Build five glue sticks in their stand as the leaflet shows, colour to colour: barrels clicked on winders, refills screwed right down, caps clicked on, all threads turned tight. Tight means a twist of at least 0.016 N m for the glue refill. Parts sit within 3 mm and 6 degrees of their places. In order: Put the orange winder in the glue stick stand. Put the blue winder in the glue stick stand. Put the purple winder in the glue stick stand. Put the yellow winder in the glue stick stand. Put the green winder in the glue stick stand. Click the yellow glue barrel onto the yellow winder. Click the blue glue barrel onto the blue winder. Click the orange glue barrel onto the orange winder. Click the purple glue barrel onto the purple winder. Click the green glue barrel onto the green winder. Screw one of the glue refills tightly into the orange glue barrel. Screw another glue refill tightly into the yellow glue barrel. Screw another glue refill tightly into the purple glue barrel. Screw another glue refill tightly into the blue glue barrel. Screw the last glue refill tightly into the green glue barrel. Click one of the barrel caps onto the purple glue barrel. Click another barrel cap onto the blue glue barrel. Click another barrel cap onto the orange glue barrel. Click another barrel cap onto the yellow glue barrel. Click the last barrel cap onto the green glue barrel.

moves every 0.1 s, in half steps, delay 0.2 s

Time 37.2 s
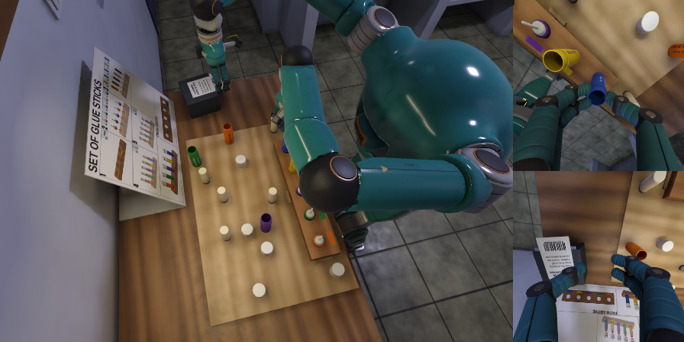C561 R472651412500600500539500408036t500473645i512526646m488526647e518597472 L525664375502600499420502561017t500517645i512483646m488483646e530599301

L500530498
L500522498
L500508498
L500498498
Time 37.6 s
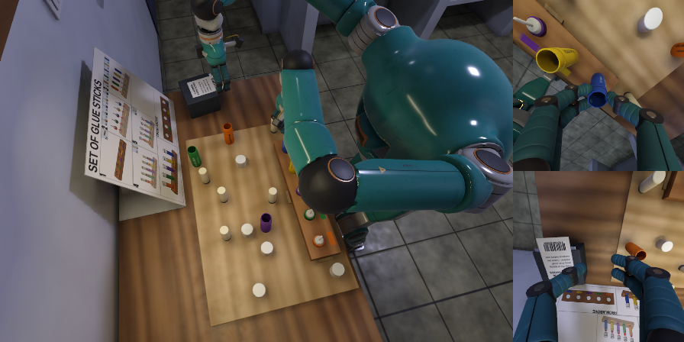C561 R472651412500600500539500408036t500473645i512526646m488526647e518597472 L525665375501600500420501561017t500518645i512484645m488484645e530600301

L500498498
hold
hold
hold
R507510470 L500498500500502500500t500486495i500511497m500511497
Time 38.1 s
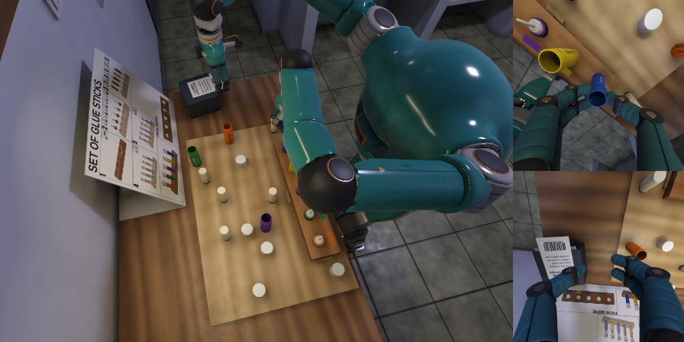C561 R472651412500600500539500408036t500473645i512526646m488526647e518597472 L525665375502600499420502561017t500518645i512483645m488484646e530600301

R515524435 L500498500500506500500t500495498i500504499m500504499
R520544411 Lt500501500i500499500m500499500
R522560405e463512437 Lt500502500i500498500m500498500
R519556421e472512445 Lt500503500i500497500m500497500e500494500
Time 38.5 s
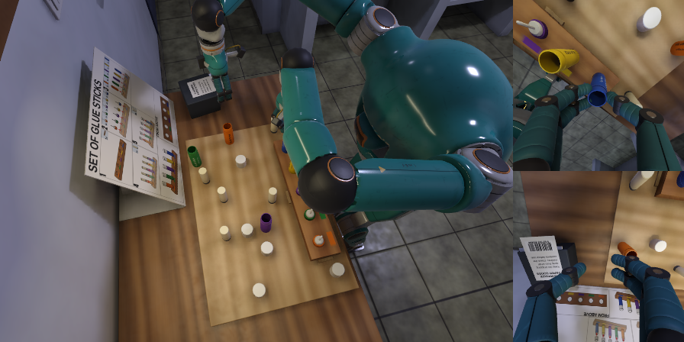C561 R474655403500600500538500408036t500473645i512526646m488526647e515598468 L525664375502600499422502563018t500519645i512483646m488483646e530600301

R514542447e480510463 L500494500t500504500i500496500m500496500
R507524474 L500470498500496500500t500507500i500493500m500493500
L500448488500494500500t500505500
R500502500 L496452450
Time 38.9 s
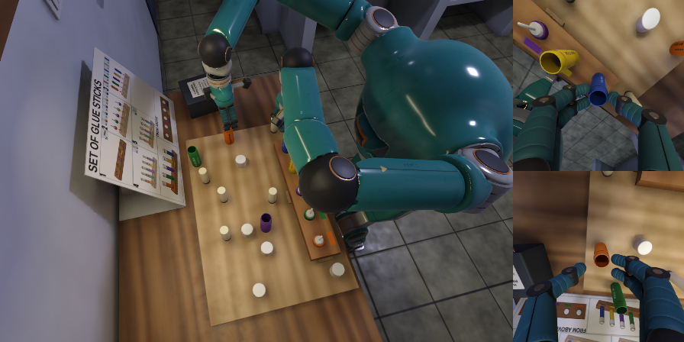C561 R478666388500600500538501408036t500473645i512526646m488526647e508601456 L525662375502600499421502562028t500524645i512478646m488479646e531598301

L492466408
L491482382
L491492376500500500500
L491496378500500500500e558508394
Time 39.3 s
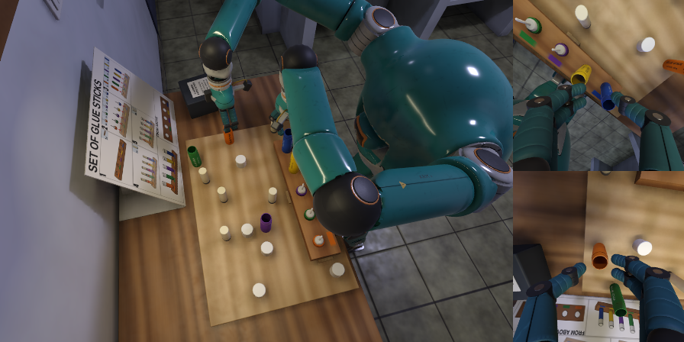C561 R478666388500600500538500408036t500473645i512526646m488526647e508601456 L524654361501600499420502561035t500527645i512474646m488475646e535595291

L491496380e564508403
L491496378e570510409
L491494378500500500500e573510421
L491494380
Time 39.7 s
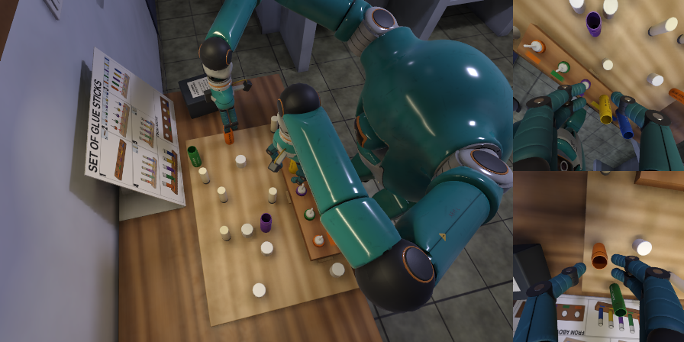C561 R478666388500600500539500408036t500473645i512526646m488526647e508601457 L521653334501600500420501561035t500527645i512474646m488475646e547597267

L491496378
L489496376498500502500
L489496378
L491496382
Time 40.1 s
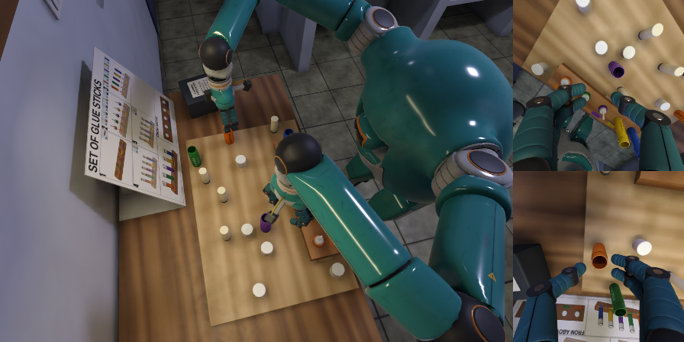C561 R478666388500600500539500408036t500473645i512526646m488526647e508601457 L519652307501600501420500561035t500527645i512474646m488475646e563600251

L492498392e555502476
L493502418
L496506444
L499506472
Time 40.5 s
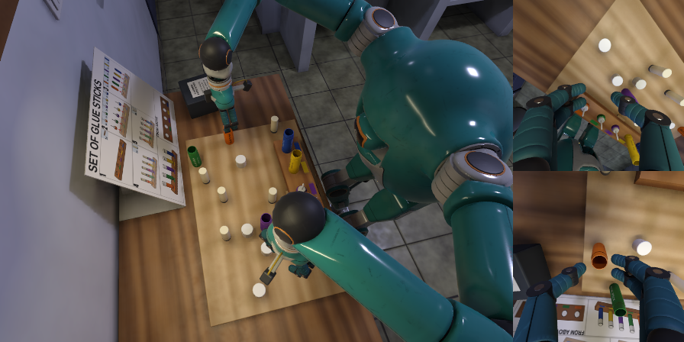C561 R478666388500600500539500408036t500473645i512526646m488526647e508601457 L517651283500600500420500560035t500527645i512474646m488475646e578602242

L500502492
hold
hold
R498512500t500505500i500496500m500495500
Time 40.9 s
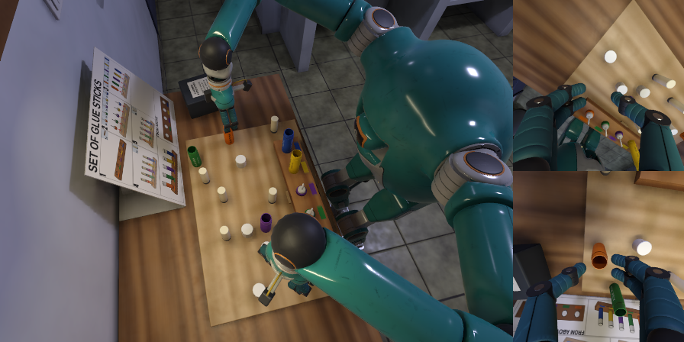C561 R478666388500600500539500408036t500473645i512526646m488526647e508601457 L516652278500600500420500561035t500527645i512474646m488475646e581603241

R498524500
R500528500500500498500i500496500m500494500
R500524500t500504500i500496500m500494500
Rt500504500i500496500m500494500
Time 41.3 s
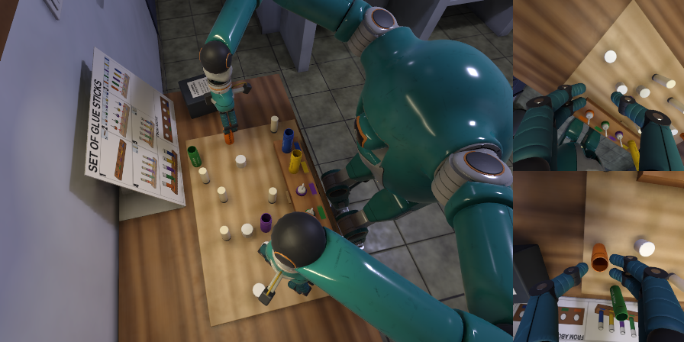C561 R477670388500600500539500408028t500477645i512523646m488523647e508602456 L516652278500600500420500561035t500527645i512474646m488475646e581603241

R500504500t500504500i500496500m500494500
R500500500t500504500i500496500m500494499
Rt500499500i500496500m500499499
Rt500501499i500499500m500498499
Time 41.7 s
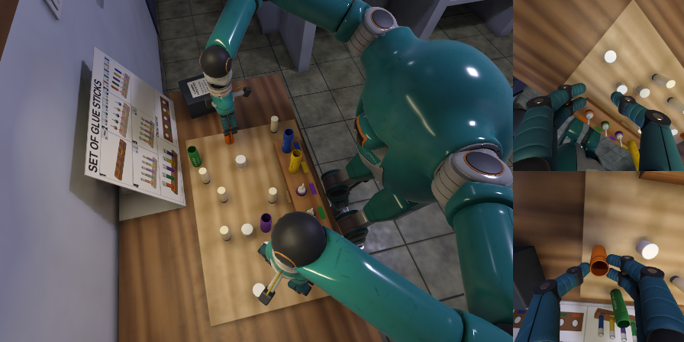C561 R477672388500600500539500408021t500480646i512519646m488518647e507604456 L516652278500600500420500561035t500527645i512474646m488475646e581603241

Rt500509497i500495499m500493498
R500496500t500516494i500492497m500488496
R502468498i500491496
R504436494i500490496m500488496
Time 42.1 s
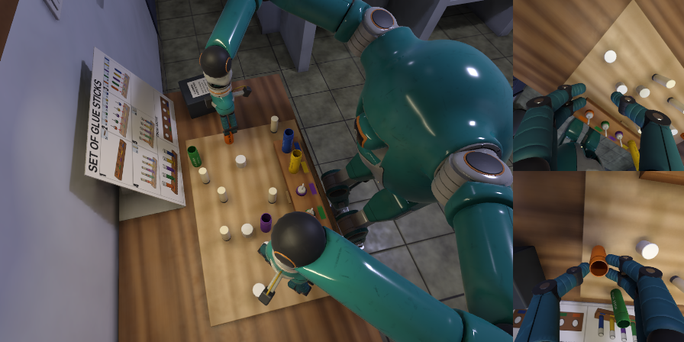C561 R477672388500600500539500408019t500481645i512518647m488517647e507604456 L516652278500600500420500561035t500527645i512474646m488475646e581603241

R513412479t500513495e509456486
R528402461
R547416436
R563444417
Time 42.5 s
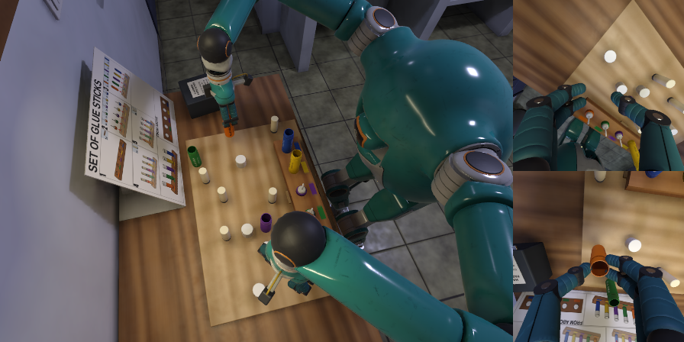C561 R479657384500600500539500408018t500482645i512518646m488516647e508598455 L516652278500600500420500561035t500527645i512474646m488475646e581603241

R570470405e495472424
R576486399e497476416
R576492401e500480412
R576494399e504484408
